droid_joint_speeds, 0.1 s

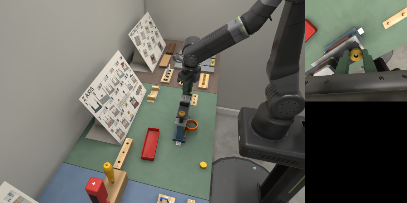R joints -4 23 105 0 52 33, 443 -37 191, 0 0 -100, -48 -88 0, 26. Torso joints 481. Base. Camera 388 728 811, 21 -71 -67, -96 -27 -2

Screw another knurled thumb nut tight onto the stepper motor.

[0.00, 0.00, 0.00, 0.00, 0.00, 2.27, 1.00, 0.000, 0.000, 0.000, 0.00]
